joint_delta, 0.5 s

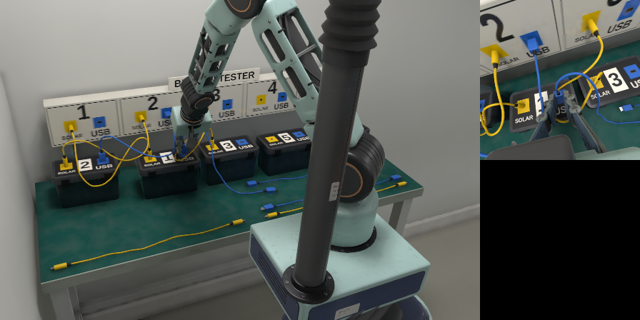R joints -40 32 -20 118 -73 5 99, 575 160 145, 55 -3 -83, -4 -100 1, 17. Torso joints 341. Camera -530 473 795, 78 -35 -52, -39 -92 4

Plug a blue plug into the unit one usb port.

R406556385497490430555483
